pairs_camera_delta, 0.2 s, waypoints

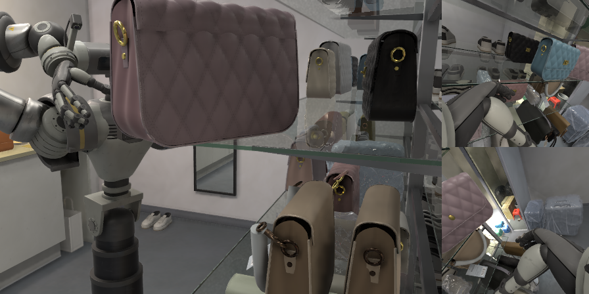R -219 -79 736, 84 54 4, -29 50 -81, 81, tips 13 -10 103, 18 89 104, 3 90 105, -11 90 102, -24 88 86. L 76 -107 1077, -39 70 -59, -87 -8 48, 81, tips 13 10 103, 18 -89 104, 3 -89 105, -11 -90 102, -24 -88 86. Camera 339, 0 -98 -19

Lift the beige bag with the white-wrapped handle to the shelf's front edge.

R: position x=+22 y=+22 z=-26 rotation rx=-1.2 ry=-3.9 rz=-4.9 | L: position x=-16 y=+20 z=-43 rotation rx=-1.5 ry=-5.3 rz=+1.0
